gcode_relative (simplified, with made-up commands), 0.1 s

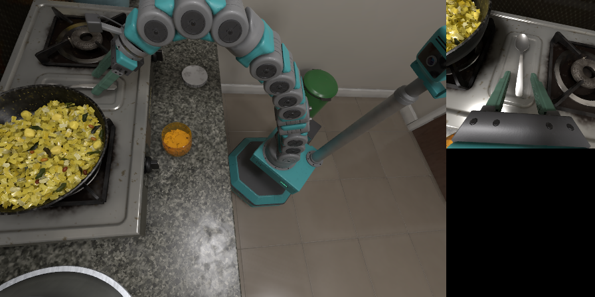R 532 -483 962, 55 -43 -72, -61 -79 0, 44. Camera 660 -54 1432, -40 -16 -90, -64 76 15

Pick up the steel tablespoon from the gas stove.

G91 G1 X2.0 Y-1.1 Z-3.3 A0.0 B-0.2 C0.0 S44.1
